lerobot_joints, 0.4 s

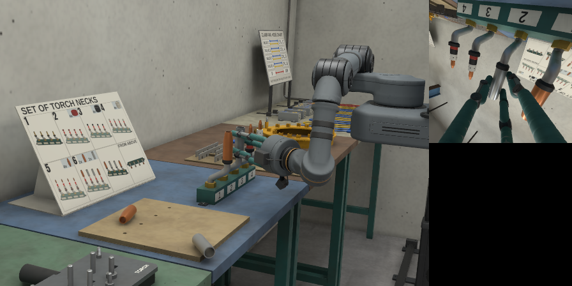R joints 22 -114 87 75 -107 125 61, 458 198 149, 89 -46 3, 26 44 -86, 39. Torso joints 885. Base. Camera -130 1659 475, 40 -89 -21, -91 -42 3
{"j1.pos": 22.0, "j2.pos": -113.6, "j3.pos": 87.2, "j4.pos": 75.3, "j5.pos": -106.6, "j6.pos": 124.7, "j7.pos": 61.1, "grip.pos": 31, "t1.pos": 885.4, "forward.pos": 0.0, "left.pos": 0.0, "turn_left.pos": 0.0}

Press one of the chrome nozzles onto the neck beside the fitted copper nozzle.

{"j1.pos": 21.8, "j2.pos": -113.5, "j3.pos": 88.0, "j4.pos": 74.3, "j5.pos": -105.7, "j6.pos": 123.8, "j7.pos": 61.5, "grip.pos": 24, "t1.pos": 884.8, "forward.pos": 0.0, "left.pos": 0.2, "turn_left.pos": 0.0}
